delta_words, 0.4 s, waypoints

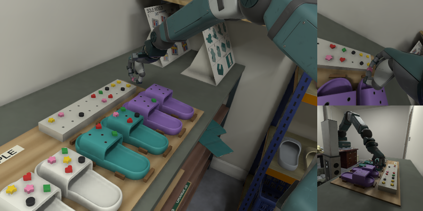R -21 424 883, -1 100 2, -50 -2 86, 5, tips 18 32 106, 19 60 108, 6 44 65. Base. Camera 518, 8 50 86, 99 -16 0

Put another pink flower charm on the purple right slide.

R right 67 down 1 away 3 tipaway 1 cw 1 tipright 2 close 4t500500499i500497498m500500500 B500500500
